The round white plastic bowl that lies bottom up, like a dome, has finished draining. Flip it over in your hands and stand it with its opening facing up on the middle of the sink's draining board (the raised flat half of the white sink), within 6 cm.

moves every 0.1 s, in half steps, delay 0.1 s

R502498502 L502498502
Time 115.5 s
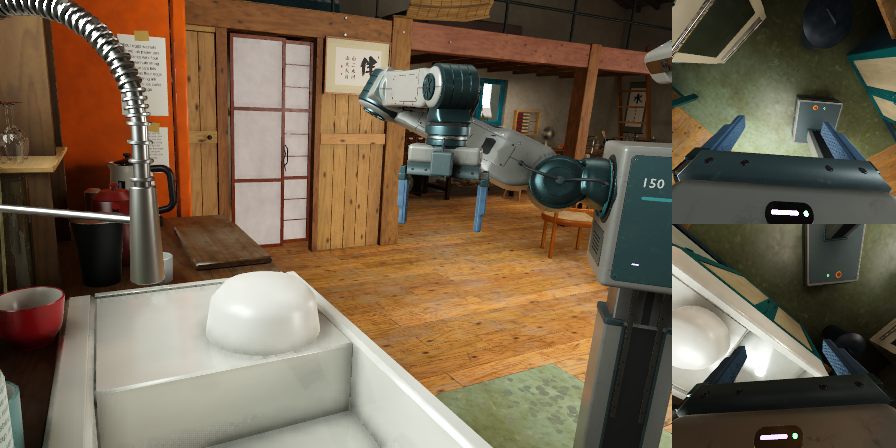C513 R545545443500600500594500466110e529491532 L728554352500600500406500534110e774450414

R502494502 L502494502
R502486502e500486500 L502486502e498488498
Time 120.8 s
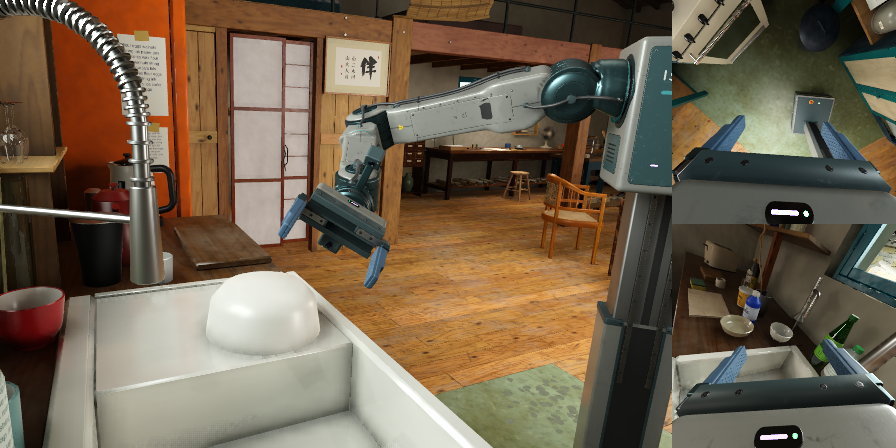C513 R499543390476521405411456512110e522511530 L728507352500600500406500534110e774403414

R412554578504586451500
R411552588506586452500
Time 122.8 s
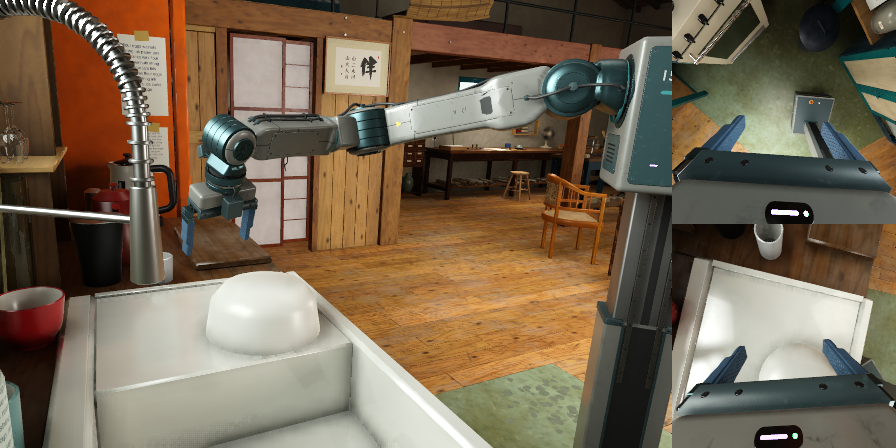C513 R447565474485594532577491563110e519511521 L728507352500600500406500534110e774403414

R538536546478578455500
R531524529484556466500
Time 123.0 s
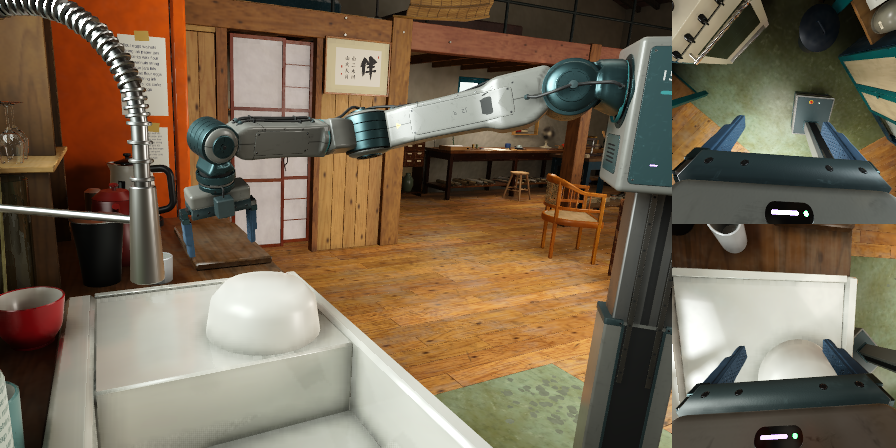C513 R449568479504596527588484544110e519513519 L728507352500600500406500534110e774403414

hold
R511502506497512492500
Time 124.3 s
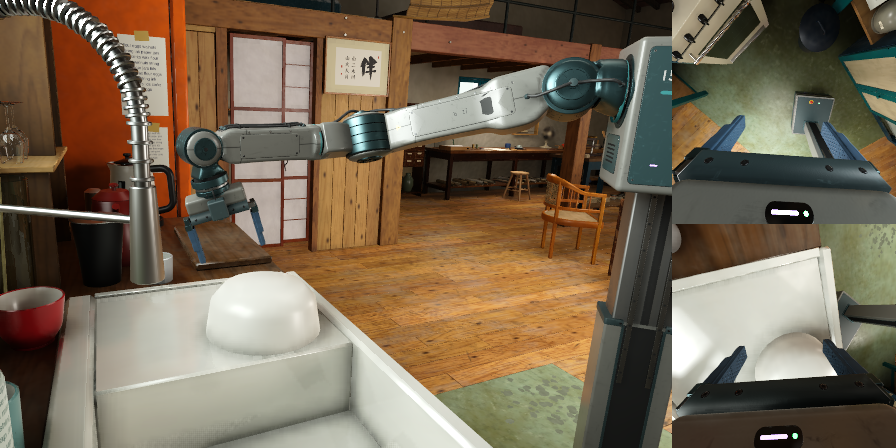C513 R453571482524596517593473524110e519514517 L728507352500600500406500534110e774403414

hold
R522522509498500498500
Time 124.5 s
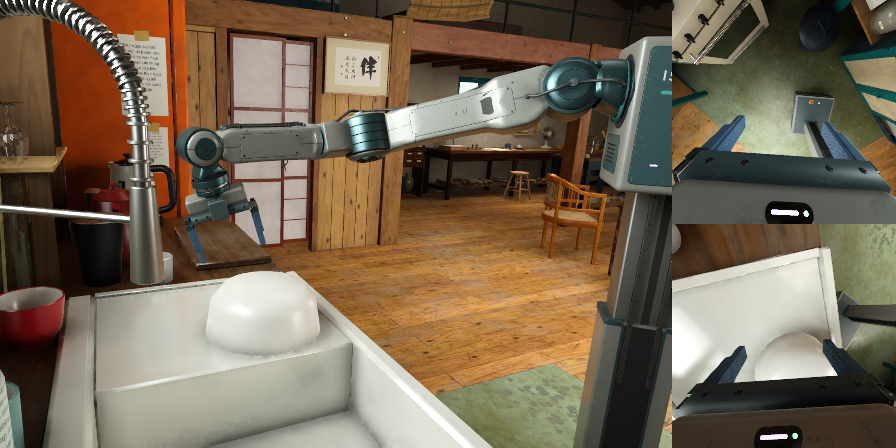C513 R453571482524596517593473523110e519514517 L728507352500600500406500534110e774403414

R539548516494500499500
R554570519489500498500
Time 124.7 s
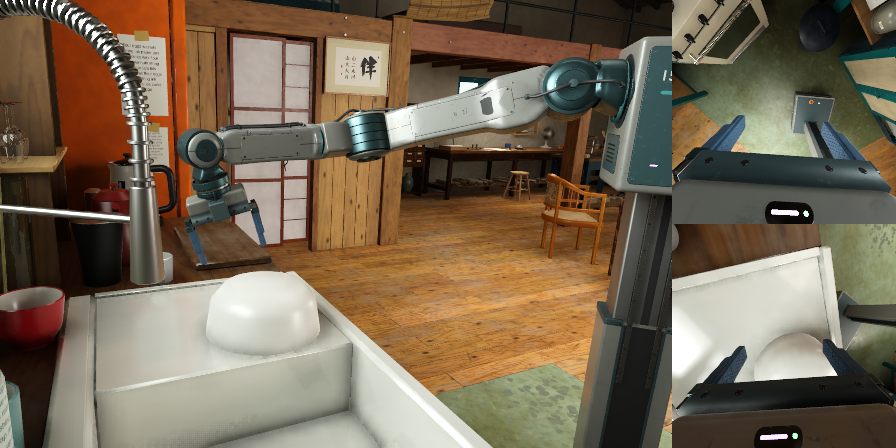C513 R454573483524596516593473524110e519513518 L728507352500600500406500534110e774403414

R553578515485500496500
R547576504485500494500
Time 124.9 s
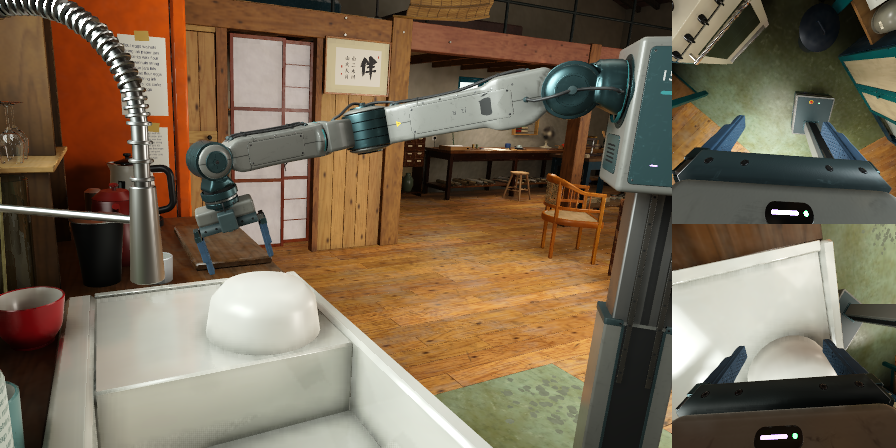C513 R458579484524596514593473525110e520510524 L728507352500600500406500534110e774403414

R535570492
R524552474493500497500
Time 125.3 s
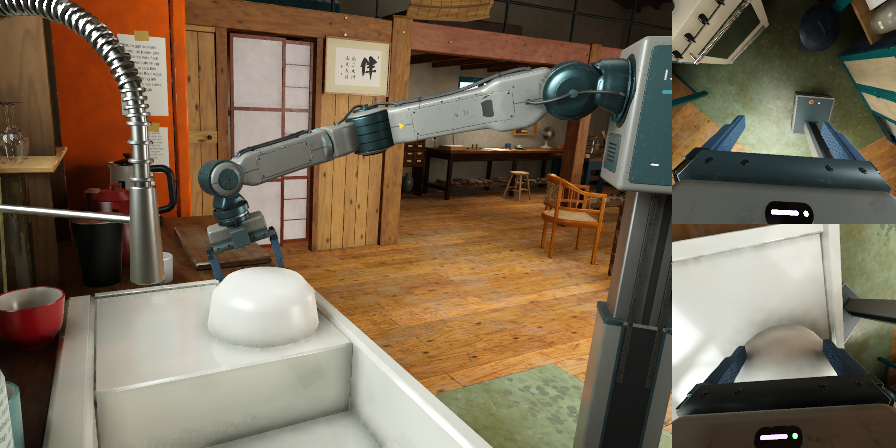C513 R463587484527596509592471526110e521511526 L729507353500600500406500534110e774403414

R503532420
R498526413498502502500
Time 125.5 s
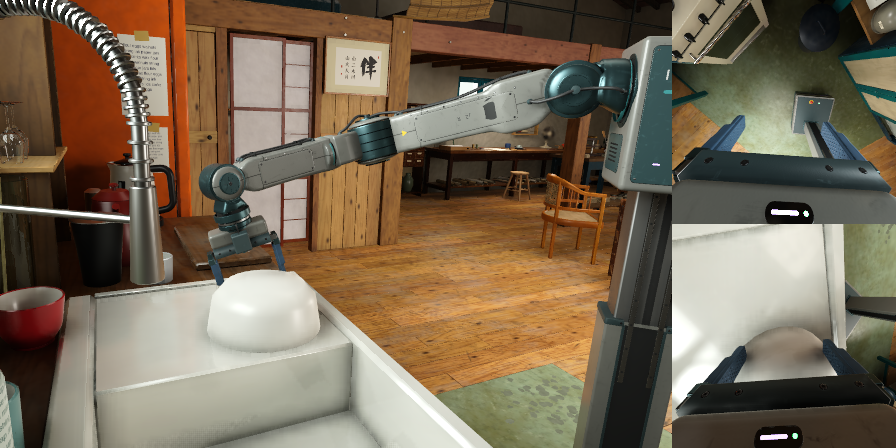C513 R464588479527596508592471527110e522517524 L730507353500600500406500534110e773403414

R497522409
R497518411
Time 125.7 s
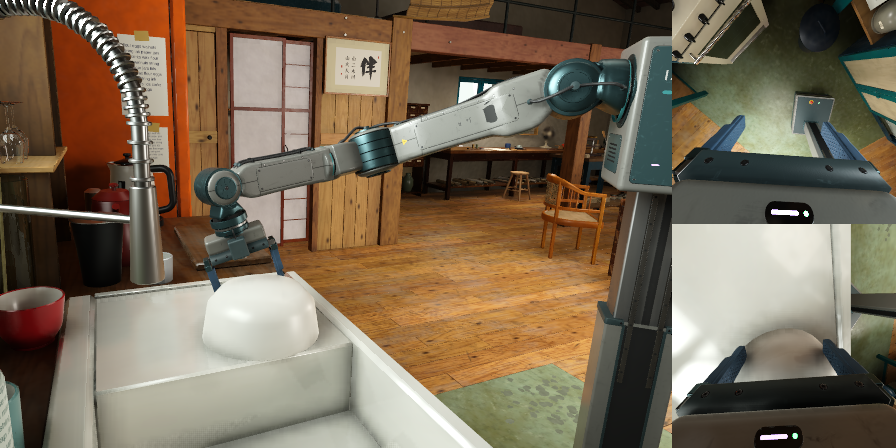C513 R464589473528596508592470527110e522522519 L729507353500600500406500534110e774403414

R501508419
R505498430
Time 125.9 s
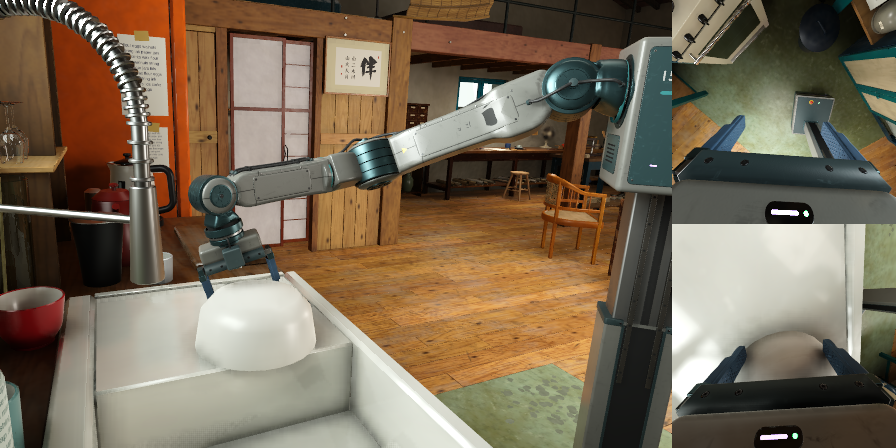C513 R463591466528596508592471526110e523528513 L728507352500600500406500534110e774403414

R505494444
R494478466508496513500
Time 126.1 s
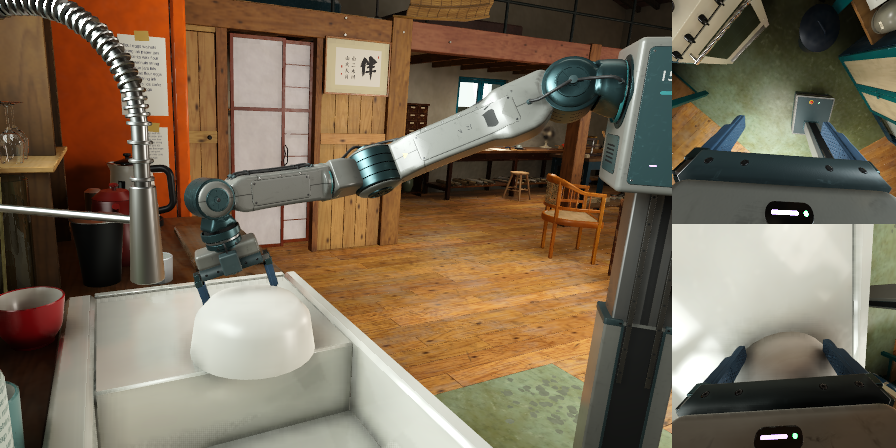C513 R463592460527596508592472526110e523531507 L728507352500600500406500534110e774403414

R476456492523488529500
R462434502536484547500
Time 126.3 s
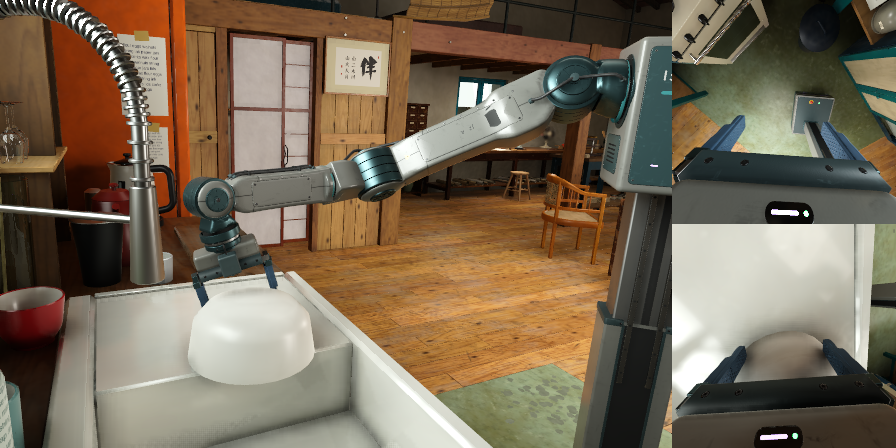C513 R462590457524596510593474526110e524532504 L728507352500600500406500534110e774403414

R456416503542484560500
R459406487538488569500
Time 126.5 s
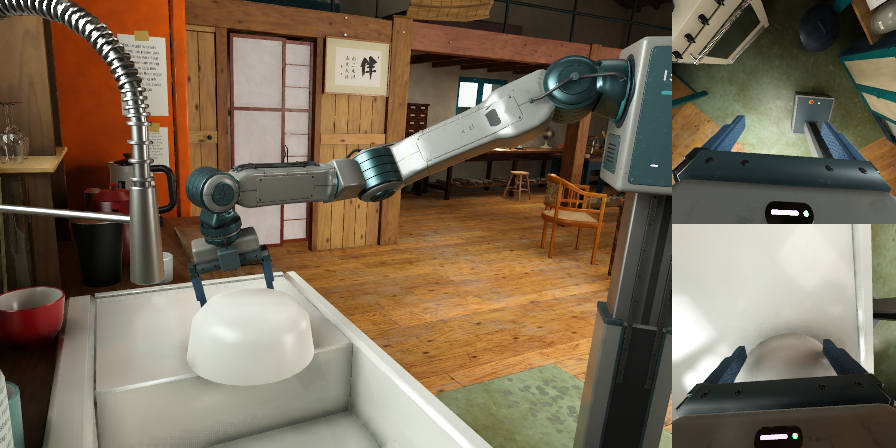C513 R459586458511597521594483529110e524532503 L728507352500600500406500534110e774403414

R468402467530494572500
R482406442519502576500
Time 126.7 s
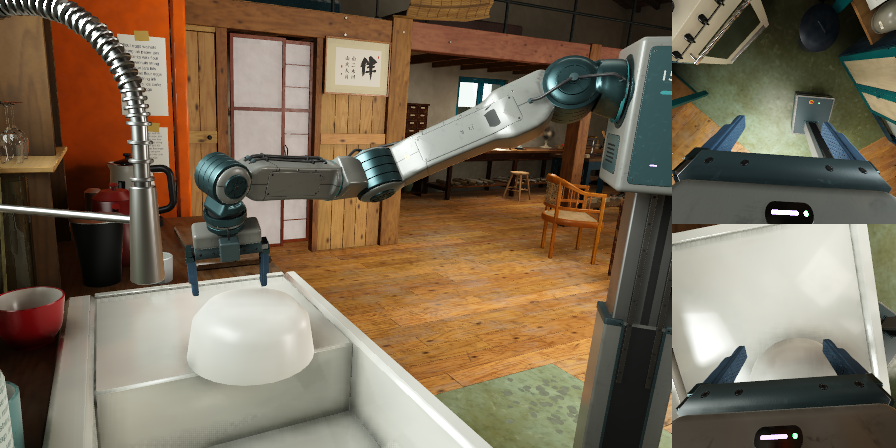C513 R455579457493595532595497531110e524532503 L728507352500600500406500534110e774403414

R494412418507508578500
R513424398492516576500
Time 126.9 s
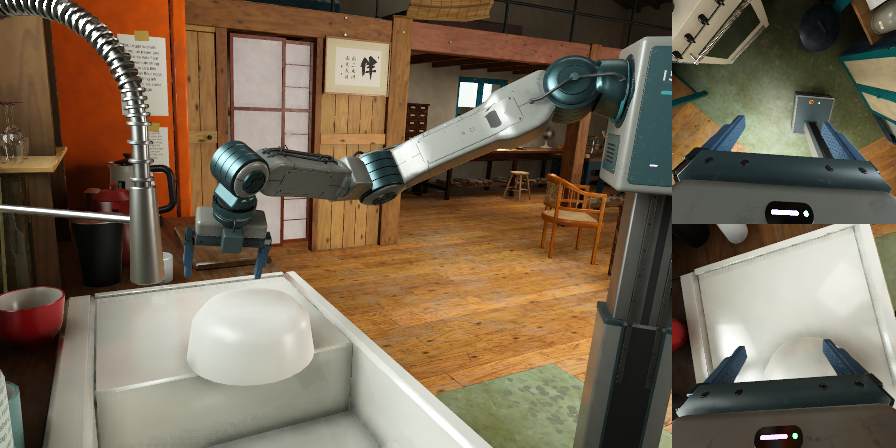C513 R454571452474589537594515531110e524534502 L728507352500600500406500534110e774403414

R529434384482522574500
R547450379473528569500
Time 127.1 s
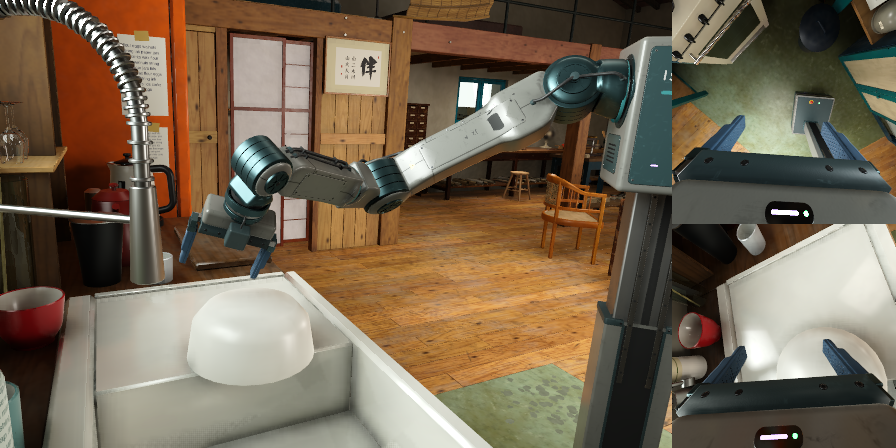C513 R454565444457582537590535527110e526537499 L728507352500600500406500534110e774403414

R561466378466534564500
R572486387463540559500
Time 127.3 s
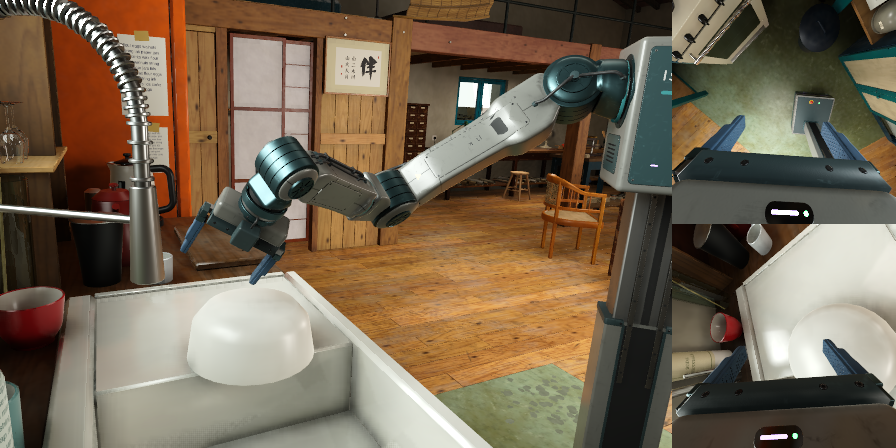C513 R457562434445576535583553517110e529543493 L728507352500600500406500534110e774403414

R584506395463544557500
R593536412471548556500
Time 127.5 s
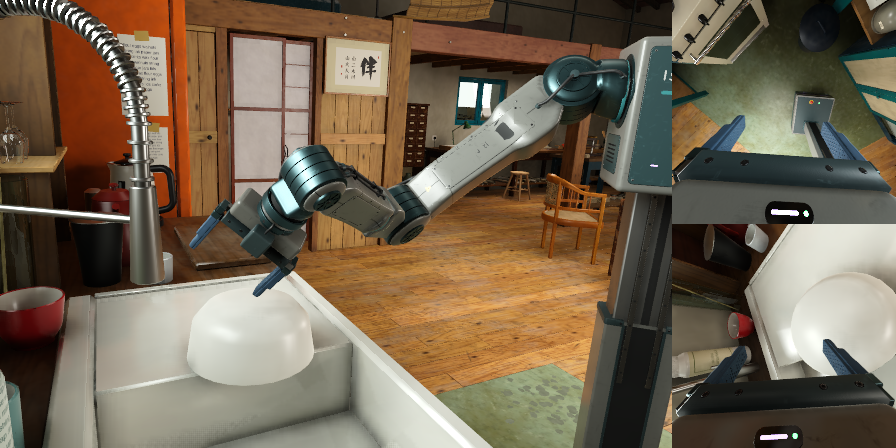C513 R462561425437569535575567503110e535549485 L728507352500600500406500534110e774403414

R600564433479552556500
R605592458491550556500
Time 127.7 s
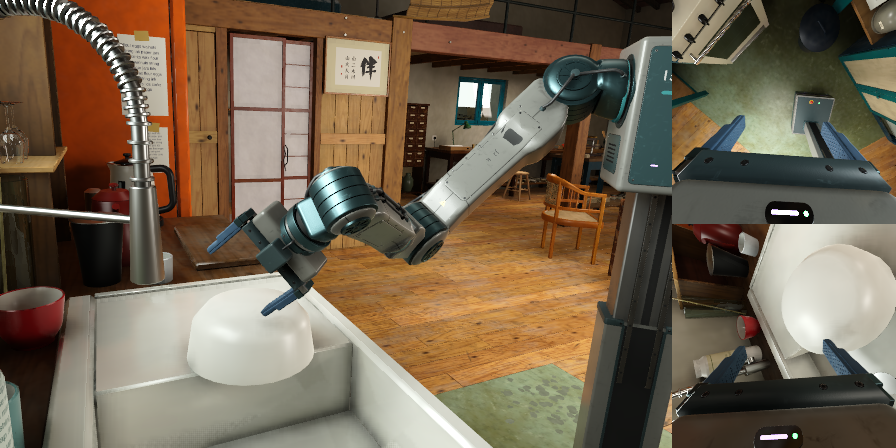C513 R469564418432562538563577487110e542556477 L728507352500600500406500534110e774403414

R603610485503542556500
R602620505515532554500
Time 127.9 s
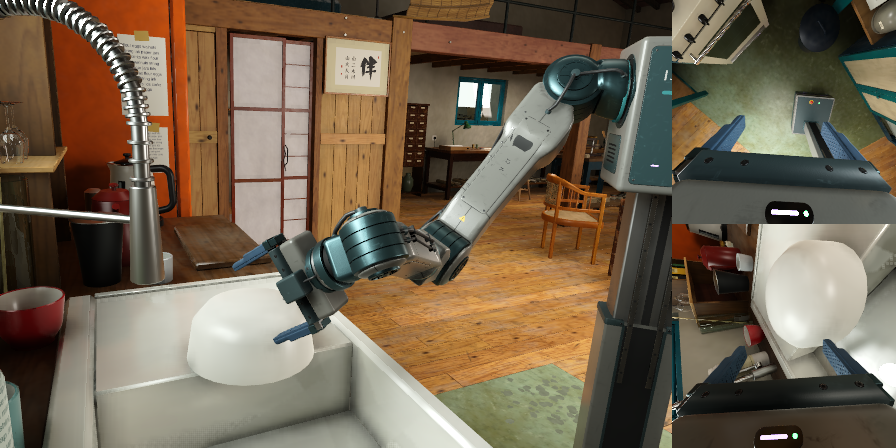C513 R477571414429553547548585477110e552563469 L728507352500600500406500534110e774403414

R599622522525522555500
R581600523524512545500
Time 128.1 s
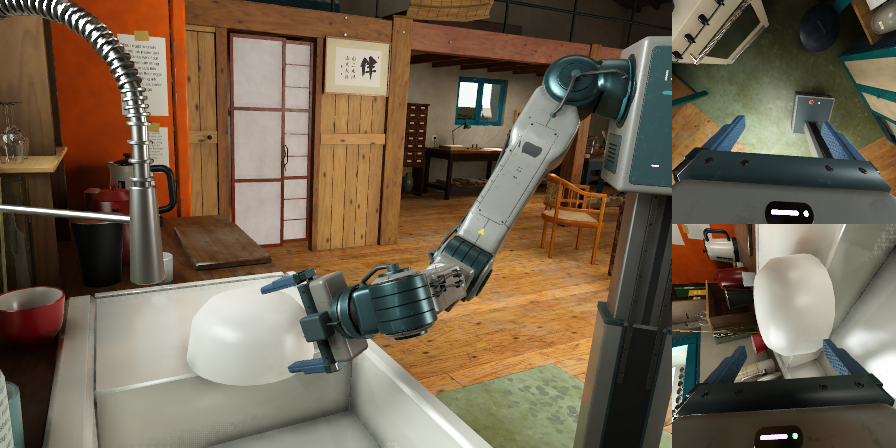C513 R485581414427540555533592478110e562570465 L729507352500600500406500534110e774403414

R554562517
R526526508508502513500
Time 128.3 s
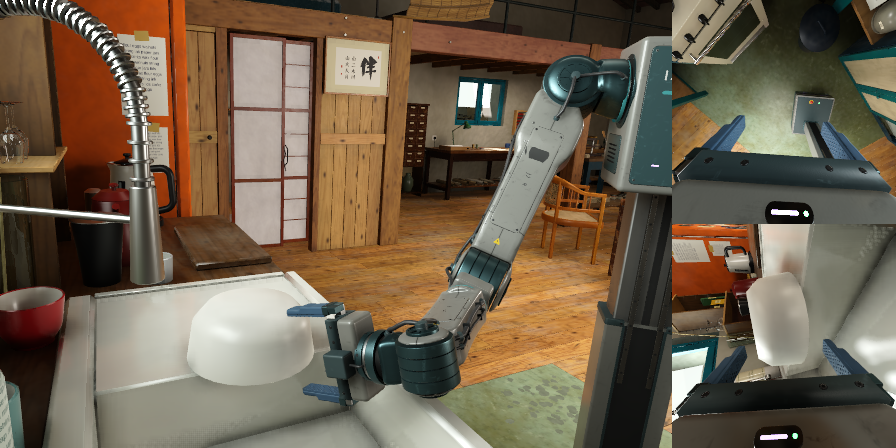C513 R492590416425526560521597484110e572575465 L729507352500600500406500534110e774403415

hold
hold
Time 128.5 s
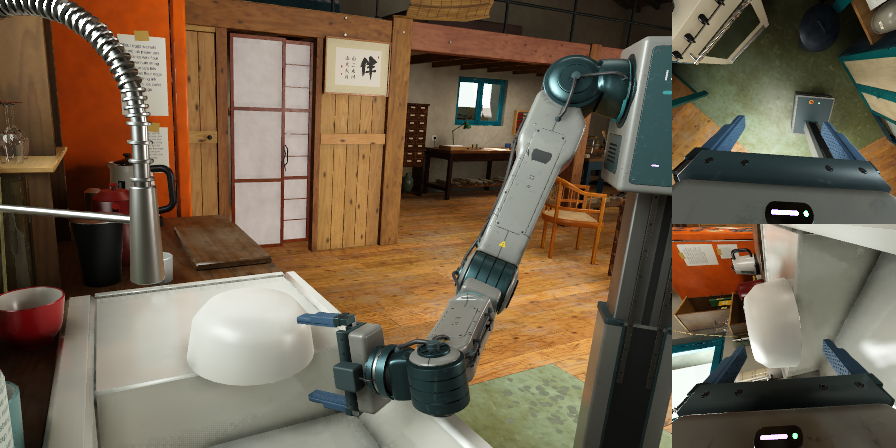C513 R494591417424523561517597486110e575576465 L729507352500600500406500534110e774403414

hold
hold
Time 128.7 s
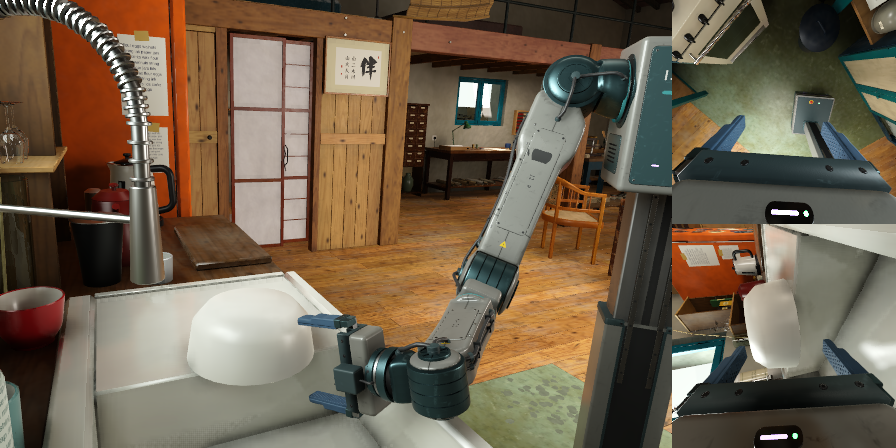C513 R494592417424522561517598486110e575576464 L729507352500600500406500534110e774403414

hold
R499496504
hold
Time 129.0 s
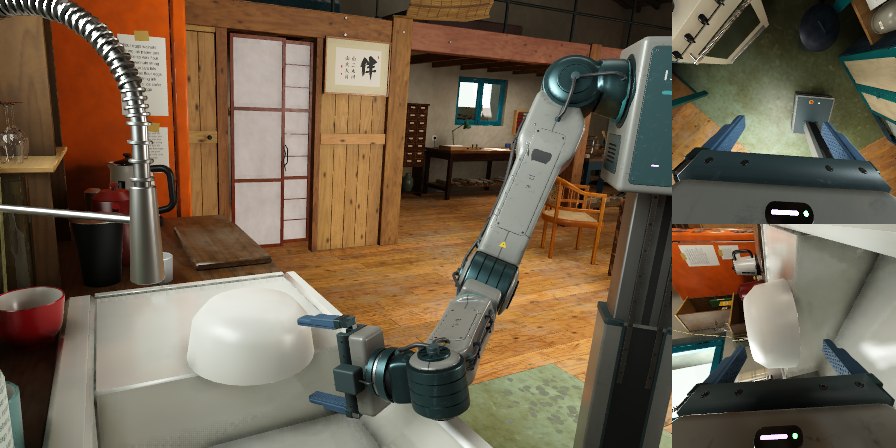C513 R494592417424522562517597486110e575576464 L728507352500600500406500534110e774403414

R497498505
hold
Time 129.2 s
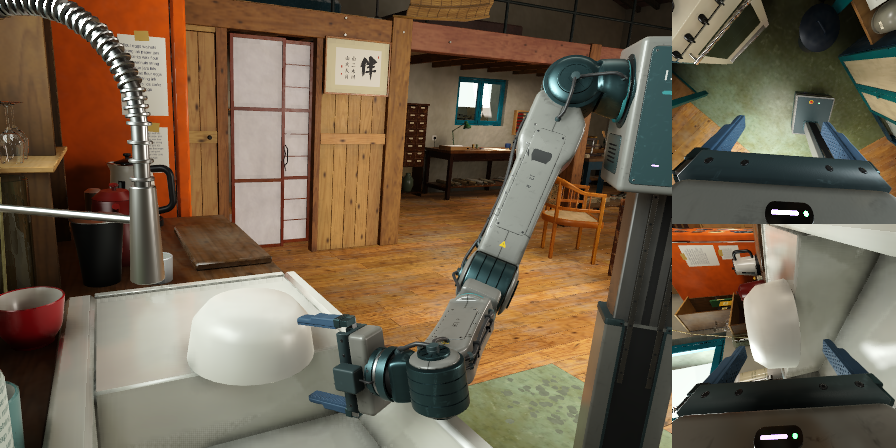C513 R494592417424522562517597486110e575576464 L729507352500600500406500534110e774403414

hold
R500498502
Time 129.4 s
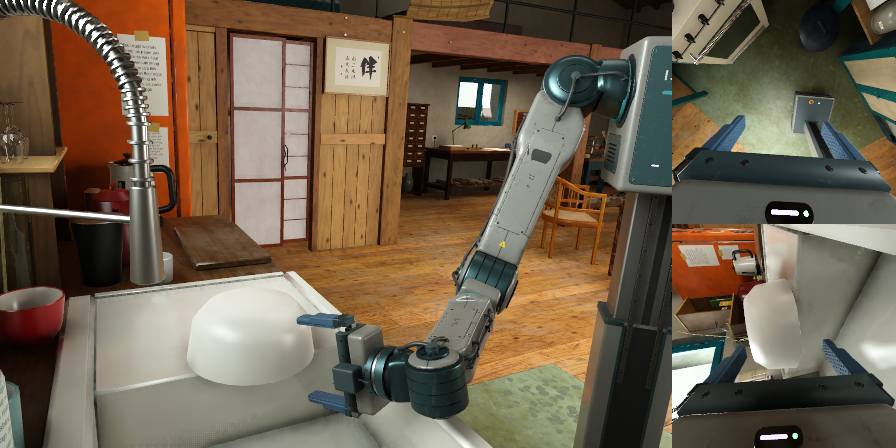C513 R493592417424522562517597486110e575576464 L729507352500600500406500534110e774403414

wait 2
R484492513
R469490523
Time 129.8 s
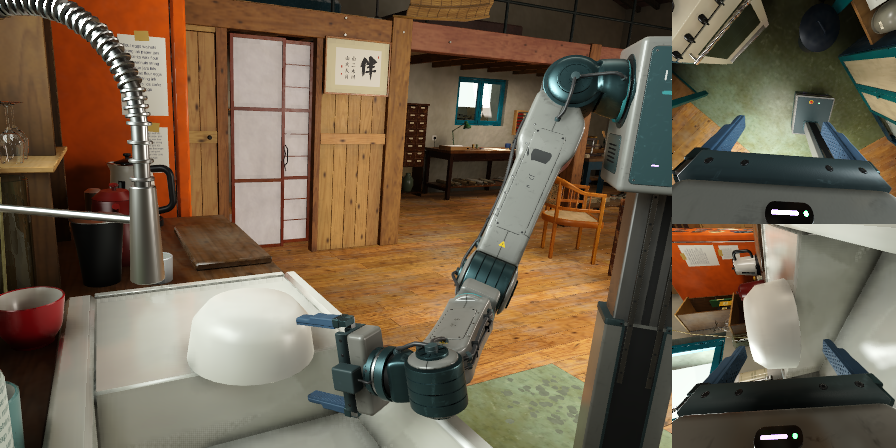C513 R493592417424522562517597486110e575576464 L729507352500600500406500534110e774403414

R457488534
R455490536498498500500
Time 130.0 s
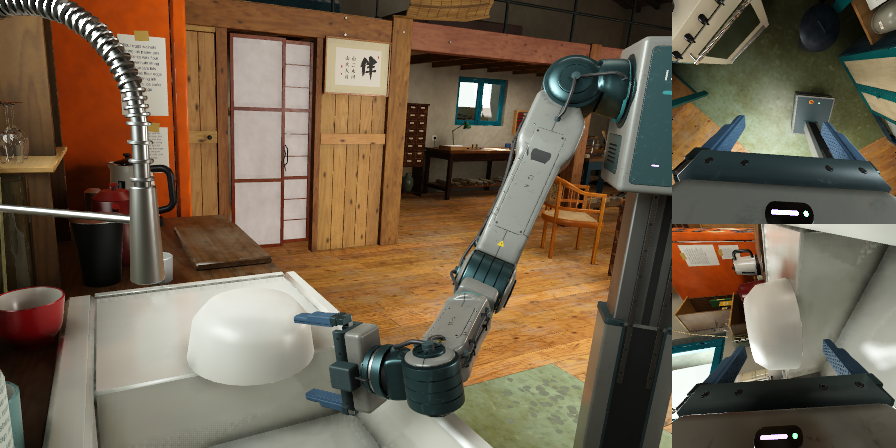C513 R492591418424522562517597486110e574576466 L729507352500600500406500534110e774403414

R457492534
R461494531
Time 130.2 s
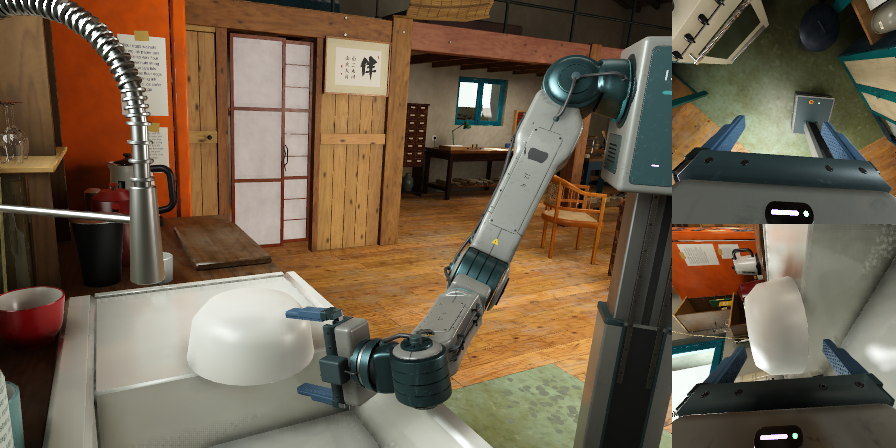C513 R488590421424522561517597486110e571575468 L729507352500600500406500534110e774403414

R464496528500500500500
R470496525
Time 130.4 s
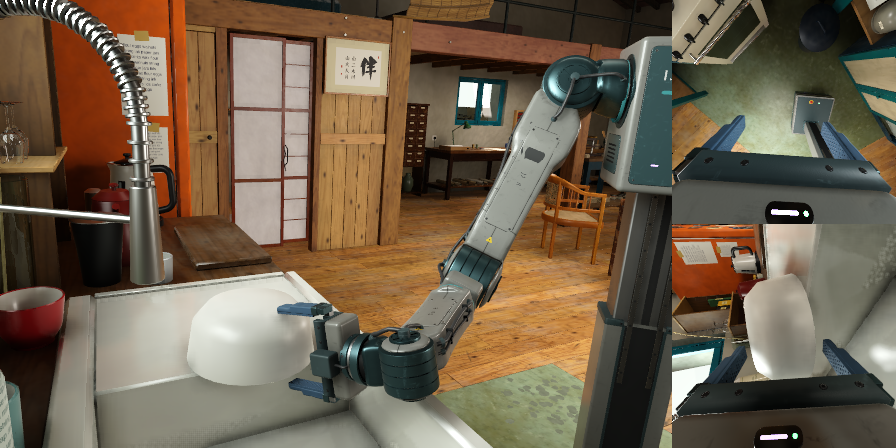C513 R485590423424523561517597486110e569575470 L728507352500600500406500534110e774403414

R479486520502500502500
R488468512503500504500
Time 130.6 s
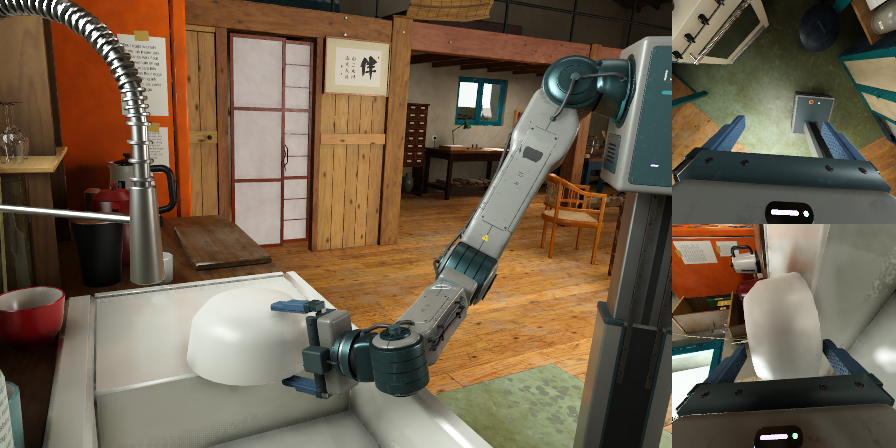C513 R482590425424523561517597486110e567574472 L728507352500600500406500534110e774403414

R495442507508500509500
R499418504511500516500
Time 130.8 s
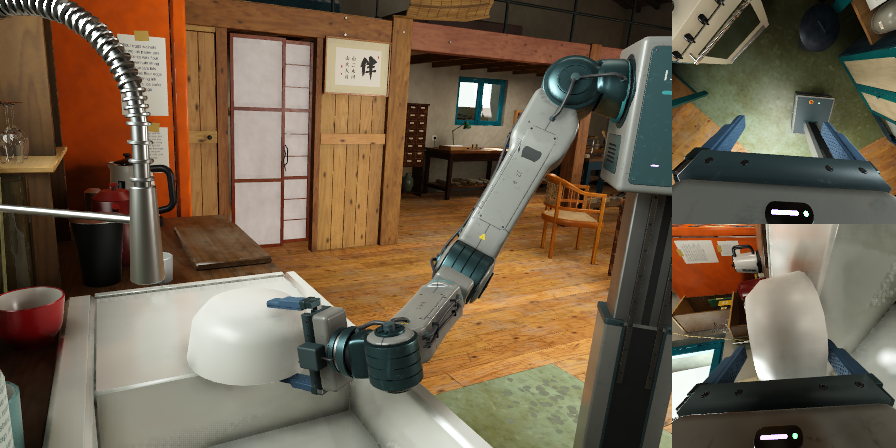C513 R481589426424522561517598487110e566574473 L728507352500600500406500534110e774403414

R499398504518500523500
R497388507521500529475
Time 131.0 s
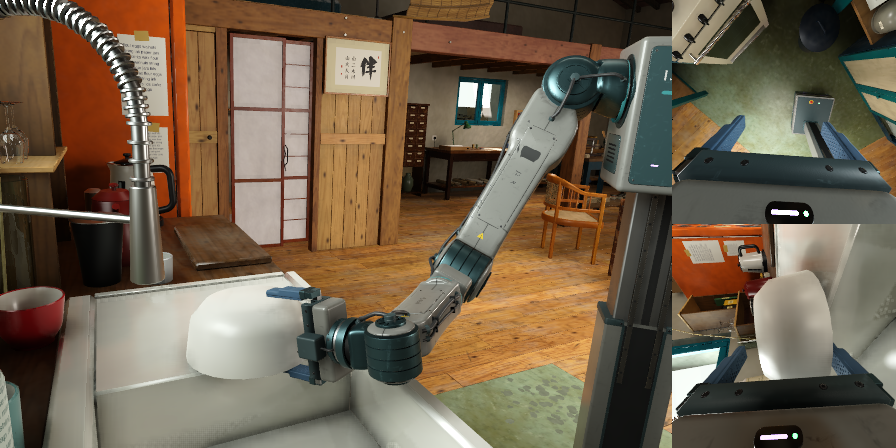C513 R480583427423518562514598489110e565573473 L728507352500600500406500534110e774403414

R491392510526500532500
R484404515526500534460
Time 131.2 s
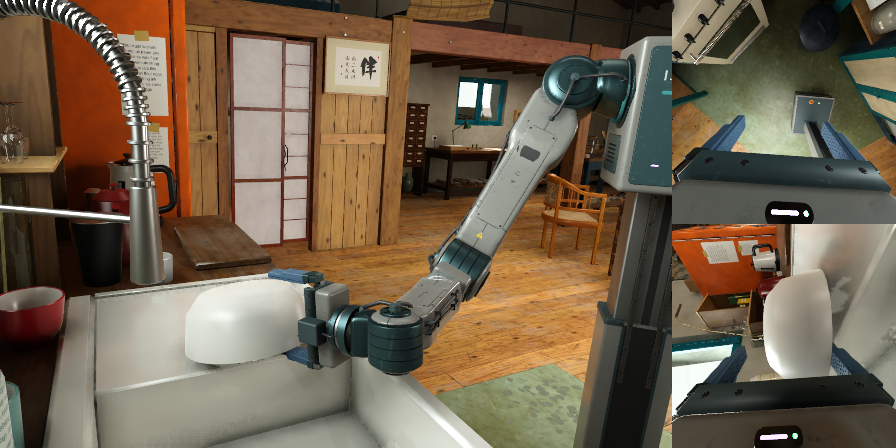C513 R480575427422509562507600494110e564573473 L728507352500600500406500534110e774403414

R475420522526500534460
R468432528526500534460
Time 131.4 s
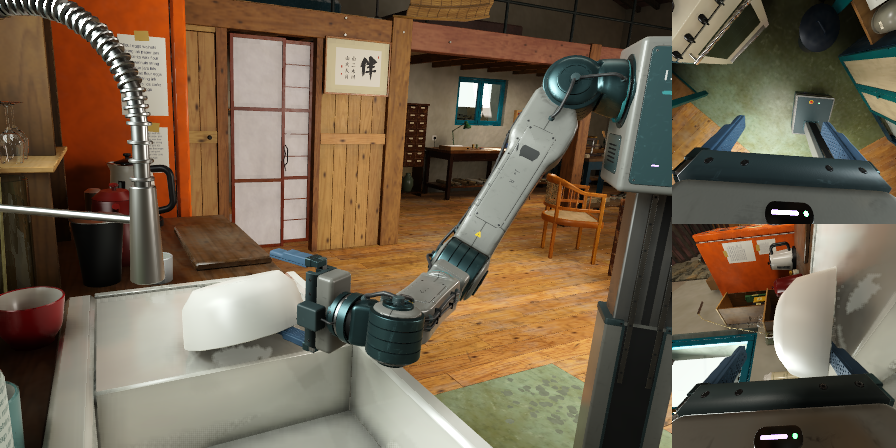C513 R479567428422498562498600502110e563573474 L729507352500600500406500534110e774403414

R463446533524500533460
R461458533523500531460
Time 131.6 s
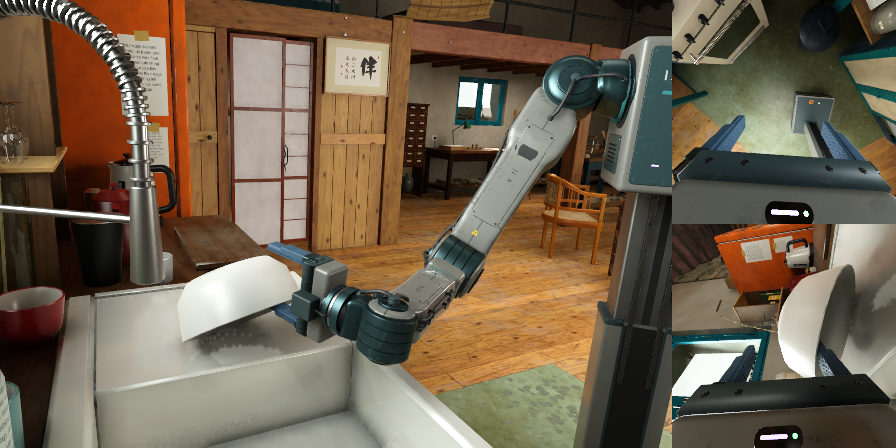C513 R477561430423486562489599509071e562572476 L728507352500600500406500534110e774403414

R461468533521500527461
R463478533518500521481
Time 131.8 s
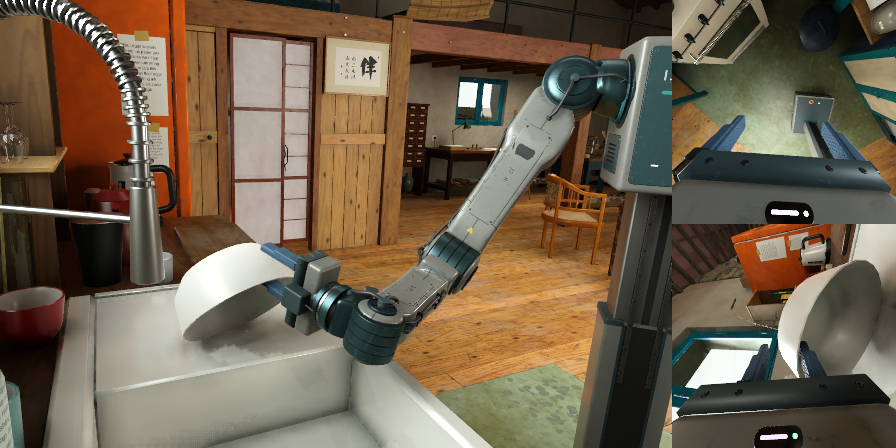C513 R474558432424475561481597515032e559571478 L728507352500600500406500534110e774403414

R466478530513500516500
R470476525508500511487
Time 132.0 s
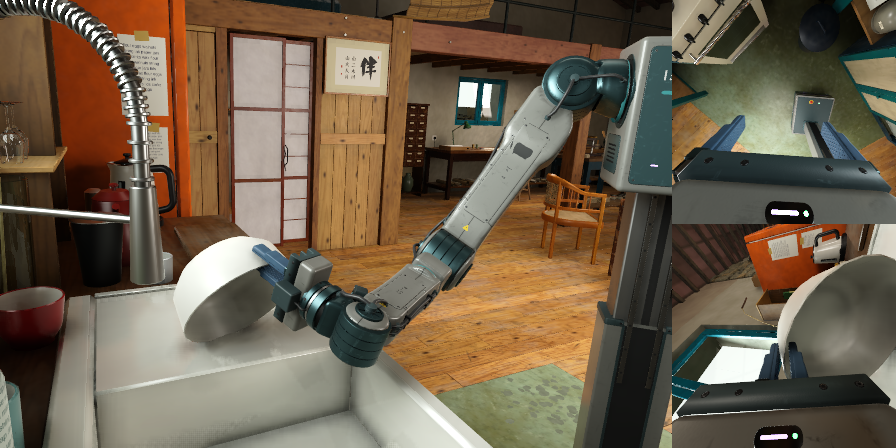C513 R471556435426467559474594521013e557570480 L728507352500600500406500534110e774403414

R481480519
R489496510
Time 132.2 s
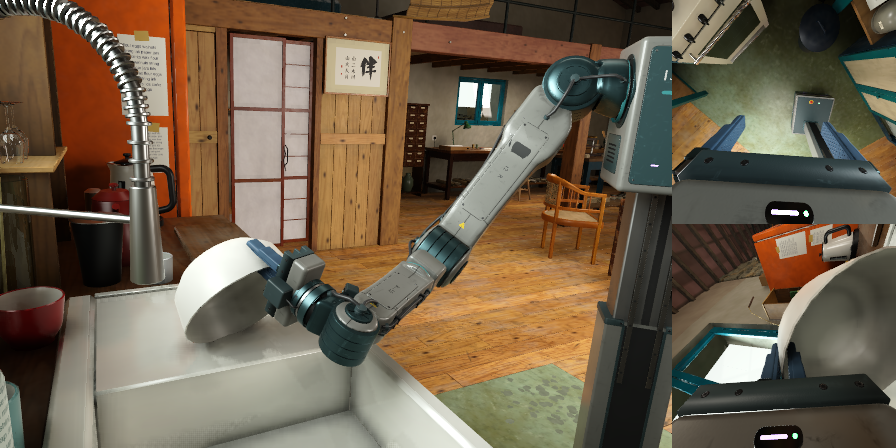C513 R468553437428461558470592525004e555569482 L729507352500600500406500534110e774403414

R494490503
R496476503
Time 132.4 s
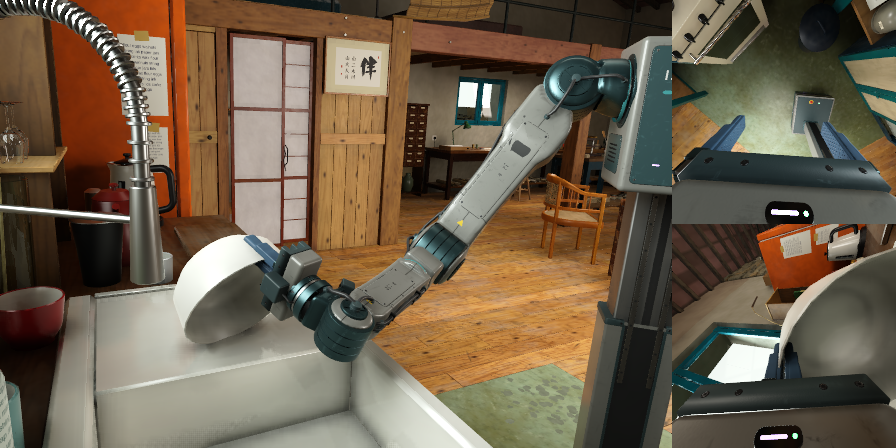C513 R467552438428460557469592525002e554568483 L729507353500600500406500534110e774403414

R498456502498500500500
R501442504
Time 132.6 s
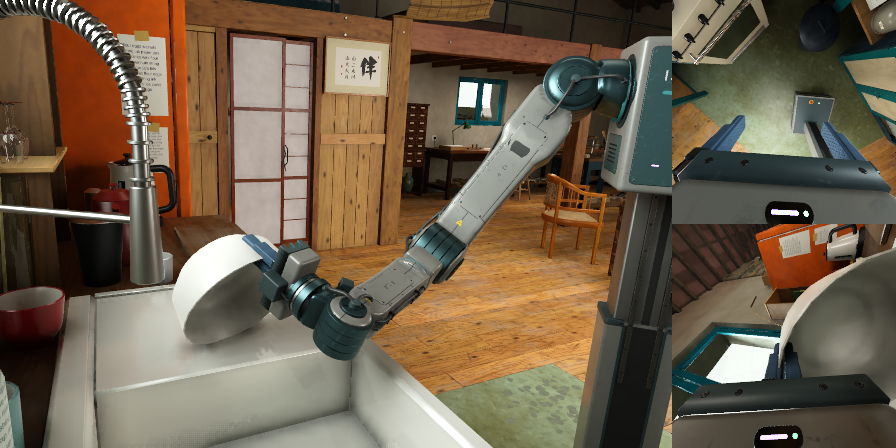C513 R467552438428461557470592525002e554568483 L728507352500600500406500534110e774403414

R505450503
hold
